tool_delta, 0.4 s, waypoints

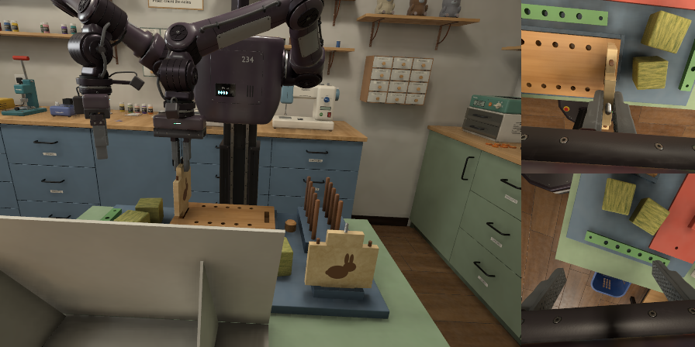R -355 194 694, 0 100 0, 41 0 -91, 110. L -178 237 708, 0 100 1, -100 0 2, 11. Base. Camera 409, 2 33 94, 100 -5 0

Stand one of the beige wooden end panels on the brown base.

R500500500 L501498511500500500489 B500500500
